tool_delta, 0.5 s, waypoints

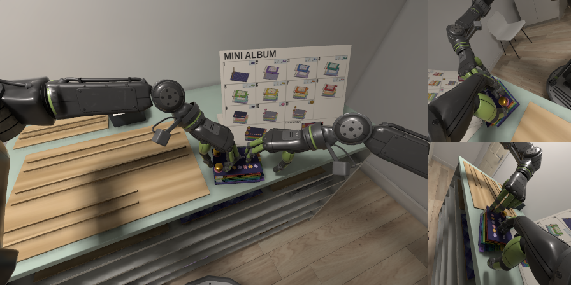R 139 420 328, -25 96 9, -93 -27 27, 67, tips 15 6 124, 23 88 125, 6 87 125, -10 40 66, -21 39 59. L 12 401 309, 5 100 -2, -98 5 18, 26, tips 15 -26 125, 24 -67 126, 6 -67 126, -10 -41 61, -22 -39 56. Base. Head 6 46. Camera 1269, 0 72 70, 100 0 0

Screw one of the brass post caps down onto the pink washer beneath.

R502492517506502500499t500500500i500499500m499495503r500500500l500500500 L501499502500497435501t499500500i500500499m500500500r500502504l500500503 B500499500
